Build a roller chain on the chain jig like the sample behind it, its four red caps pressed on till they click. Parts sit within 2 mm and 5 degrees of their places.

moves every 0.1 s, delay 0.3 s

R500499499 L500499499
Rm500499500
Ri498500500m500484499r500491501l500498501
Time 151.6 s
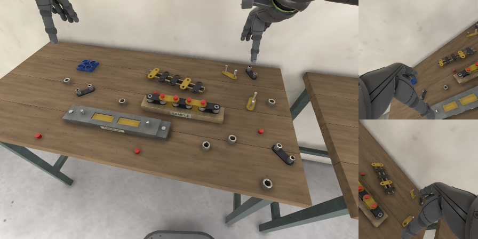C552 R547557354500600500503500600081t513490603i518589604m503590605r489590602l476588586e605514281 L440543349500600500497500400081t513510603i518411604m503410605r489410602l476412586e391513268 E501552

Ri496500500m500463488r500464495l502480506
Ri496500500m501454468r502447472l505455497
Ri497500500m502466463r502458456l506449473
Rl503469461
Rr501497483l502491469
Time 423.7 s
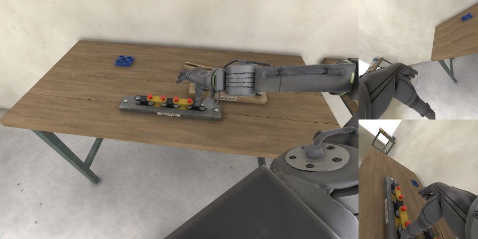C551 R510595356476593526437464569081t513490603i518589604m503590605r489590602l476587586e608548309 L362554266500600500554500416081t513510603i518411604m503410605r489410602l476412586e387537177 E467551

hold
hold
hold
hold
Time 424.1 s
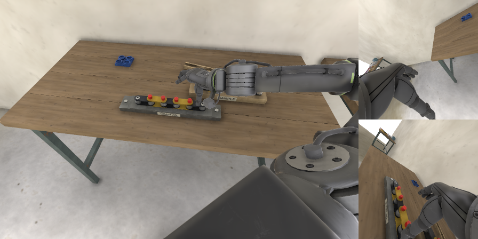C551 R510595356476593526437464569081t513490603i518589604m503590605r489590602l477586587e608548309 L362554266500600500554500416081t513510603i518411604m503410605r489410602l476412586e387537177 E467551

hold
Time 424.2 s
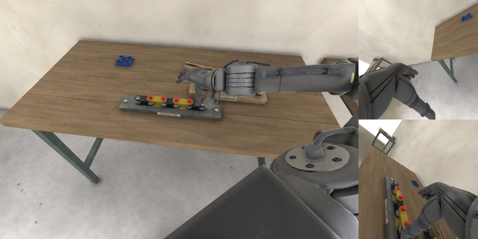C551 R510595356476593526437464569081t513490603i518589604m503590605r489590602l477585587e608548309 L362554266500600500554500416081t513510603i518411604m503410605r489410602l476412586e387537177 E467551

hold
hold
hold
hold
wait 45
done
